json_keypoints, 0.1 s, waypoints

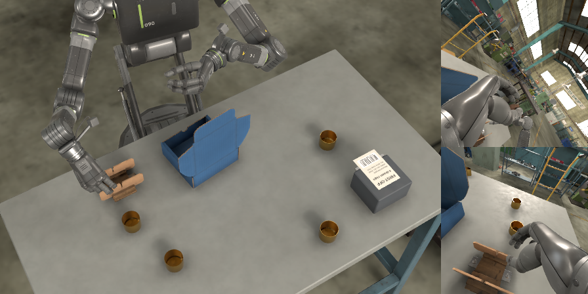R 591 -327 92, -5 34 -94, 98 18 1, 22, tips 15 28 124, 24 65 126, 6 65 125, -10 40 66, -21 39 59. L 505 -80 373, -8 -99 10, -100 8 0, 20, tips 15 -29 124, 24 -65 126, 6 -64 125, -10 -40 66, -21 -39 59. Base. Camera 1631 -318 1634, -55 19 -81, 34 94 -1
{"right": {"points": [596.8, -367.6, 204.6, 570.3, -330.2, 91.8, 611.5, -322.9, 92.3], "thumb": [15.1, 28.5, 124.3], "index": [23.8, 65.4, 125.5], "middle": [6.0, 65.2, 124.9], "ring": [-10.0, 40.3, 66.1], "little": [-21.0, 39.5, 59.3]}, "left": {"points": [513.7, 39.4, 360.7, 484.7, -78.1, 372.9, 524.6, -81.2, 372.8], "thumb": [15.2, -29.3, 124.3], "index": [23.6, -64.6, 125.5], "middle": [6.5, -64.0, 125.4], "ring": [-10.0, -39.7, 66.3], "little": [-21.3, -38.8, 59.3]}, "base": [0.0, 0.0, 0.000]}

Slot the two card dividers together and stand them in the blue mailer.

{"right": {"points": [595.9, -367.9, 204.8, 569.4, -330.4, 92.0, 610.8, -323.0, 92.6], "thumb": [15.2, 28.2, 124.3], "index": [23.9, 65.6, 125.6], "middle": [6.0, 65.3, 124.9], "ring": [-10.2, 39.7, 65.7], "little": [-21.5, 39.6, 59.2]}, "left": {"points": [514.6, 38.4, 359.9, 485.6, -79.1, 372.0, 525.4, -82.2, 371.9], "thumb": [15.2, -29.4, 124.3], "index": [23.9, -64.2, 124.8], "middle": [6.5, -64.2, 125.5], "ring": [-10.1, -39.6, 66.0], "little": [-21.3, -38.6, 60.1]}, "base": [0.1, -0.4, 0.000]}
